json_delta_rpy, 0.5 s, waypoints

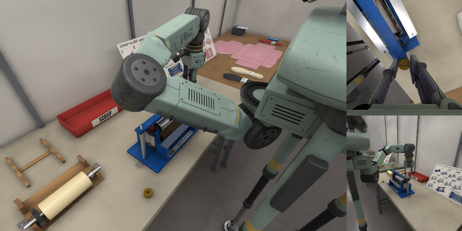R 518 -114 994, 0 0 -100, 85 -53 0, 28. Base. Camera 195 462 1385, 44 -62 -65, -81 -59 3

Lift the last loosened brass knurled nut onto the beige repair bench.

{"arm": {"position": {"x": -1.3, "y": -0.4, "z": 9.2}, "rotation": {"roll": -0.1, "pitch": 0.0, "yaw": 10.4}, "grip": 0.17}, "base": {"forward": 0.0, "left": 0.1, "turn_left": 0.0}}
